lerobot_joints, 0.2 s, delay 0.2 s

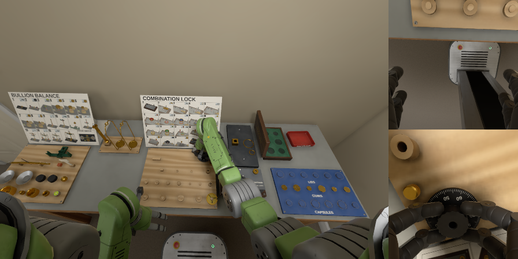R joints -19 12 29 52 142 114 89, 535 -41 9, 0 0 -100, 30 95 0, 18, tips 18 -18 131, 18 16 131, -18 16 131, -18 -16 131. L joints -6 -47 16 148 112 157 -152, 189 188 120, 0 0 -100, 0 -100 0, 126, tips 18 74 147, 18 -74 147, -18 -74 147, -18 74 147. Torso joints 790. Base. Camera 106 3 799, 61 1 -79, 2 -100 0
{"right_j1.pos": -19.0, "right_j2.pos": 12.4, "right_j3.pos": 28.7, "right_j4.pos": 52.2, "right_j5.pos": 142.2, "right_j6.pos": 114.3, "right_j7.pos": 88.7, "right_grip.pos": 14, "right_thumb_x.pos": 18.2, "right_thumb_y.pos": -17.9, "right_thumb_z.pos": 131.1, "right_index_x.pos": 18.4, "right_index_y.pos": 16.3, "right_index_z.pos": 131.1, "right_middle_x.pos": -18.4, "right_middle_y.pos": 15.5, "right_middle_z.pos": 130.8, "right_ring_x.pos": -18.4, "right_ring_y.pos": -16.3, "right_ring_z.pos": 131.0, "left_j1.pos": -5.5, "left_j2.pos": -47.5, "left_j3.pos": 15.8, "left_j4.pos": 147.8, "left_j5.pos": 112.1, "left_j6.pos": 157.1, "left_j7.pos": -152.4, "left_grip.pos": 100, "left_thumb_x.pos": 18.4, "left_thumb_y.pos": 74.0, "left_thumb_z.pos": 146.6, "left_index_x.pos": 18.4, "left_index_y.pos": -74.1, "left_index_z.pos": 146.5, "left_middle_x.pos": -18.4, "left_middle_y.pos": -74.1, "left_middle_z.pos": 146.5, "left_ring_x.pos": -18.4, "left_ring_y.pos": 74.1, "left_ring_z.pos": 146.5, "t1.pos": 789.8, "forward.pos": 0.0, "left.pos": 0.0, "turn_left.pos": 0.0}

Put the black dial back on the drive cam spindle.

{"right_j1.pos": -18.9, "right_j2.pos": 11.7, "right_j3.pos": 29.7, "right_j4.pos": 52.8, "right_j5.pos": 141.5, "right_j6.pos": 115.7, "right_j7.pos": 87.9, "right_grip.pos": 3, "right_thumb_x.pos": 18.2, "right_thumb_y.pos": -14.9, "right_thumb_z.pos": 129.1, "right_index_x.pos": 18.4, "right_index_y.pos": 9.3, "right_index_z.pos": 128.1, "right_middle_x.pos": -18.4, "right_middle_y.pos": 10.6, "right_middle_z.pos": 127.8, "right_ring_x.pos": -18.4, "right_ring_y.pos": -10.2, "right_ring_z.pos": 128.0, "left_j1.pos": -5.6, "left_j2.pos": -47.5, "left_j3.pos": 15.8, "left_j4.pos": 147.8, "left_j5.pos": 112.1, "left_j6.pos": 157.0, "left_j7.pos": -152.4, "left_grip.pos": 100, "left_thumb_x.pos": 18.4, "left_thumb_y.pos": 74.0, "left_thumb_z.pos": 146.6, "left_index_x.pos": 18.4, "left_index_y.pos": -74.1, "left_index_z.pos": 146.5, "left_middle_x.pos": -18.4, "left_middle_y.pos": -74.1, "left_middle_z.pos": 146.5, "left_ring_x.pos": -18.4, "left_ring_y.pos": 74.1, "left_ring_z.pos": 146.5, "t1.pos": 789.7, "forward.pos": -0.2, "left.pos": -0.1, "turn_left.pos": 0.0}
